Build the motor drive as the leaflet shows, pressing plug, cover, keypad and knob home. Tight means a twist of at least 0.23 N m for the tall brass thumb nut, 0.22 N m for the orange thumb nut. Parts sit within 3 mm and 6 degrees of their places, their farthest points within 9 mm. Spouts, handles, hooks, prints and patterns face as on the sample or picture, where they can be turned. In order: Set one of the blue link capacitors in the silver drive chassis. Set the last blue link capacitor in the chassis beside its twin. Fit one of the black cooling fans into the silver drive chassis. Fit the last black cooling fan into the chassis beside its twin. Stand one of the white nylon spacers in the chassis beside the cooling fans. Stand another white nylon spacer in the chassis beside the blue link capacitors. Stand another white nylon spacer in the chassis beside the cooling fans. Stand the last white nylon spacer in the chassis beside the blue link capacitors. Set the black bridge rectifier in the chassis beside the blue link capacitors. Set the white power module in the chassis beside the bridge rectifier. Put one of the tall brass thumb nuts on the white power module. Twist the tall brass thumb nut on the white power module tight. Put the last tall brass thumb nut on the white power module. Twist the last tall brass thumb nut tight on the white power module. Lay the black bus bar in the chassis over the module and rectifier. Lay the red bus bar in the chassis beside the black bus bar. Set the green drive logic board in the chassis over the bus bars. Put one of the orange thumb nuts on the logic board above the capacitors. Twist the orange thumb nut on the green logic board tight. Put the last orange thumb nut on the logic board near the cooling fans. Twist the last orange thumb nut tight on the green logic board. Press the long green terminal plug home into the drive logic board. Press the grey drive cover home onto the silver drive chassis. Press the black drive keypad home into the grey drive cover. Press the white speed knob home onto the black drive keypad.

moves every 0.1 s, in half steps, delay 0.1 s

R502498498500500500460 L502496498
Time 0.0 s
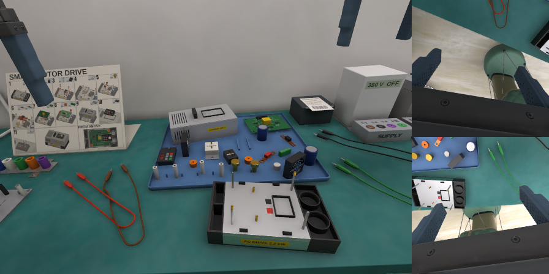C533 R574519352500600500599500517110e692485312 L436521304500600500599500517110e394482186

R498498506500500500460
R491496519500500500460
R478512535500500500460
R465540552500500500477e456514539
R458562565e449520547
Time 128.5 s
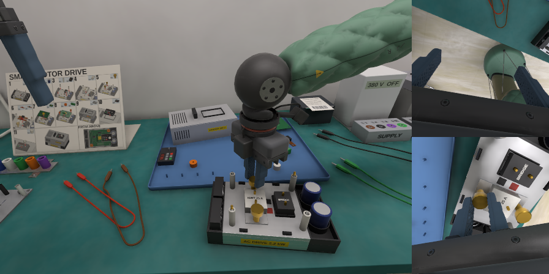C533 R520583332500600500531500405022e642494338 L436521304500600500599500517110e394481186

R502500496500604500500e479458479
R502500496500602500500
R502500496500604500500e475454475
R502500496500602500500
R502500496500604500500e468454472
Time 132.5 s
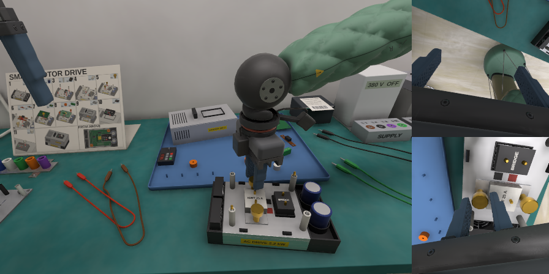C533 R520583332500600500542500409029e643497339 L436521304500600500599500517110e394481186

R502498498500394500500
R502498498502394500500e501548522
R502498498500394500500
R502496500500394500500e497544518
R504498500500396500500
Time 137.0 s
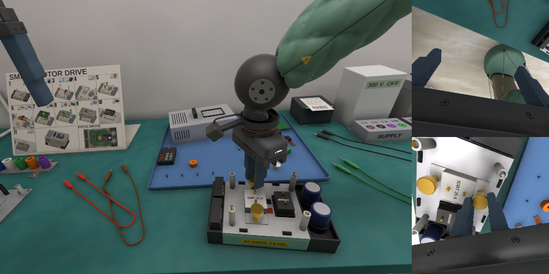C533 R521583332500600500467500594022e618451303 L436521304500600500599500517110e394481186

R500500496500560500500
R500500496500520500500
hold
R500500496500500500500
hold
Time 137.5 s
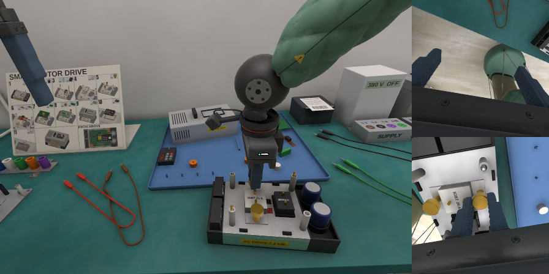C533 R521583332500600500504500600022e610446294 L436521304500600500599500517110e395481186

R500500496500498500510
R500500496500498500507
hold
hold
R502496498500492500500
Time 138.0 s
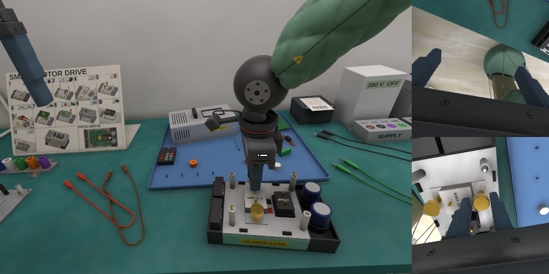C533 R520583332500600500504500600029e609446293 L436521304500600500599500517110e395481186

R502496498500454500500
R504496498500412500500
R504498500500394502500
R502498500500392502500
R502498498500394500500
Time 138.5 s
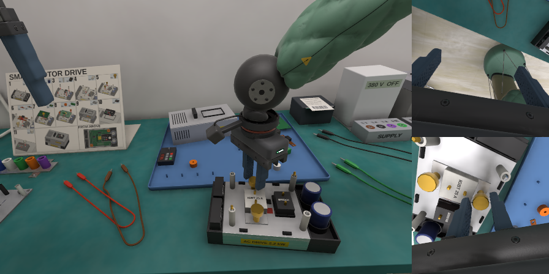C533 R520583332500600500434500575029e622455308 L436521305500600500599500517110e395481186

R502496496500394500500
R502496496502392500500
R502498498502392500500
R502498500500394500500e525566555
R502498500498392500500
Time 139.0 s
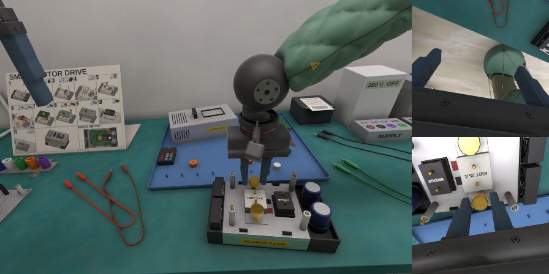C533 R520583332500600500400500494029e632468321 L436521304500600500599500517110e395481186

R502498498500392500500e521566549
R504498498500392502500
R502498498500392500500e514560541
R502498498500390500500
R502498498500394500500e508556534
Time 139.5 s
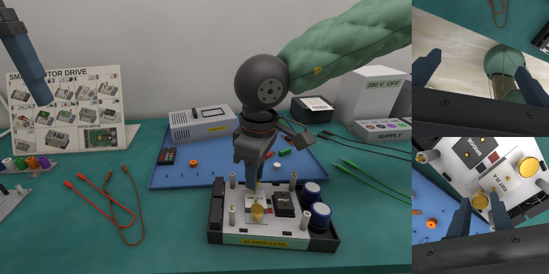C533 R520583332500600500454500411029e639484332 L436521304500600500599500517110e395481186

R504500498500392500500
R502498498500392500500e506556530
R502498498500394500500
R502498498500392500500e503550524
R502498498500392500500
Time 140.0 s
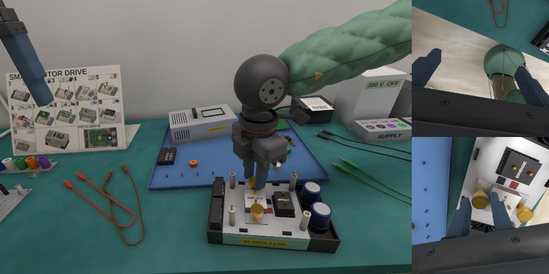C533 R520583332500600500561500421029e643501341 L436521304500600500599500517110e395481186

R502496498500392500500e501550522
R504498500500392500500
R502498498500392500500e501546520
R502498498500392500500
R502498498500394500500e497542516
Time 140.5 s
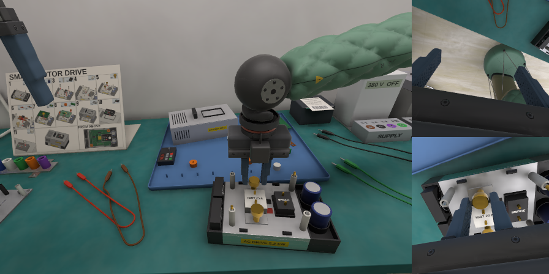C533 R520583332500600500599500512029e645512345 L436521304500600500599500517110e394481186

R502498498500392500500
R502496498500392500500e495536512
R502498498500400500500
R502498498500440500500
R502498498500478500500
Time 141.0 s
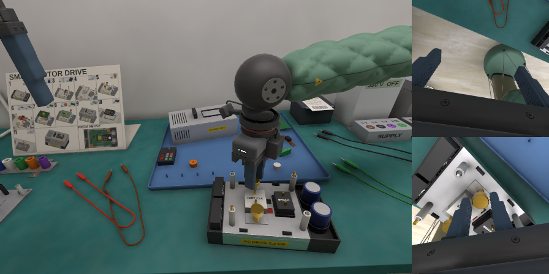C533 R520583332500600500557500582029e645520348 L436521304500600500599500517110e394481186

R502496500
R502498498500500500472
R502498498
hold
R502496498
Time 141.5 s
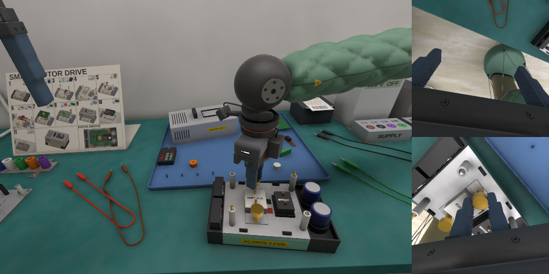C533 R520583332500600500553500585022e645521348 L436521304500600500599500517110e394481186

R502496498500508500500
R502496498500546500500e496488498
R502496498500588500500
R502496498500608500500e494472492
R502496498500610500500e491464488
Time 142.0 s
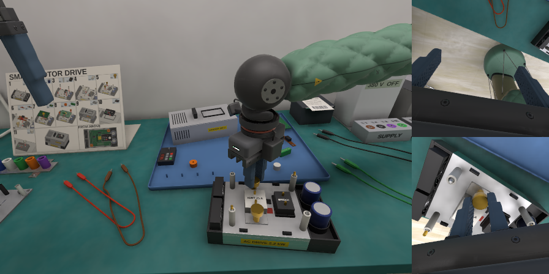C533 R520583332500600500590500544022e645516347 L436521304500600500599500517110e394481186

R502496498500610500500
R502496498500610500500
R502496498500608500500e489464489
R502496498500608500500
R502496498500610500500e487462485
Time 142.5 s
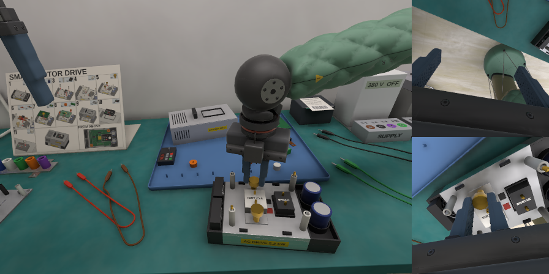C533 R520583332500600500589500454022e645507343 L436521304500600500599500517110e394481186

R502496498500610500500
R502496498500608500500e483460483
R502496498500608500500
R502496498500610500500e479458481
R502496498500608500500
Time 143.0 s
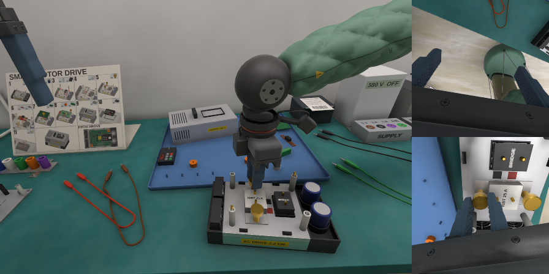C533 R520583332500600500493500400022e642492336 L436521304500600500599500517110e394481186

R502496496500608500500e475454475
R502498496500610500500
R502498496498610500500e470452470
R502498496498608500500
R502498496498610500500
